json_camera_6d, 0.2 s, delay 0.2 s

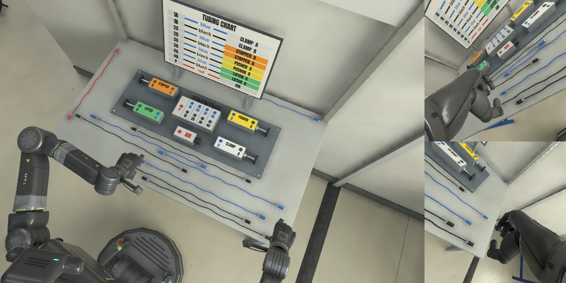R 240 351 1071, 8 39 92, 44 -84 32, 13, tips 17 27 106, 17 67 107, 6 43 74, -10 40 67, -22 39 60. L -306 112 1158, -8 32 94, -41 85 -33, 12, tips 17 -27 106, 18 -66 107, 6 -43 74, -10 -40 66, -21 -39 60. Base. Camera 2094, 0 -36 -93
{"right": {"position": [0.240, 0.351, 1.071], "rotation": [-0.895, -0.378, 0.238, 0.439, -0.839, 0.322], "gripper": 0.013, "thumb": [0.017, 0.027, 0.106], "index": [0.017, 0.067, 0.107], "middle": [0.006, 0.043, 0.074], "ring": [-0.010, 0.040, 0.067], "little": [-0.022, 0.039, 0.060]}, "left": {"position": [-0.306, 0.112, 1.158], "rotation": [0.908, 0.414, -0.064, -0.411, 0.851, -0.327], "gripper": 0.012, "thumb": [0.017, -0.027, 0.106], "index": [0.018, -0.066, 0.107], "middle": [0.006, -0.043, 0.074], "ring": [-0.010, -0.040, 0.066], "little": [-0.021, -0.039, 0.060]}, "base": [0.000, 0.000, 0.000]}

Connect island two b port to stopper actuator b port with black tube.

{"right": {"position": [0.237, 0.384, 1.148], "rotation": [-0.895, -0.378, 0.237, 0.440, -0.838, 0.324], "gripper": 0.013, "thumb": [0.017, 0.027, 0.106], "index": [0.017, 0.067, 0.107], "middle": [0.006, 0.043, 0.074], "ring": [-0.010, 0.040, 0.066], "little": [-0.021, 0.039, 0.060]}, "left": {"position": [-0.307, 0.139, 1.220], "rotation": [0.908, 0.414, -0.063, -0.411, 0.851, -0.329], "gripper": 0.012, "thumb": [0.017, -0.027, 0.106], "index": [0.017, -0.067, 0.107], "middle": [0.006, -0.043, 0.074], "ring": [-0.010, -0.040, 0.066], "little": [-0.021, -0.039, 0.060]}, "base": [0.000, 0.000, 0.000]}
